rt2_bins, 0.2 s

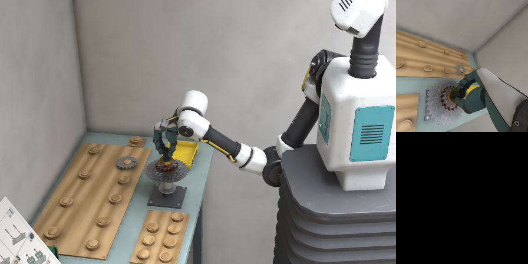R 474 -297 174, 0 0 -100, 68 -74 0, 16, tips 16 31 124, 24 62 125, 7 62 125, -10 41 57, -21 40 52. Base. Camera 495 1291 1208, -6 -85 -52, -100 7 0

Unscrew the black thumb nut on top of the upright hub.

0 129 127 128 128 128 128 252 128 128 128 128 128 128 128 128 128 128 129 127 128 129 127 128 128 128
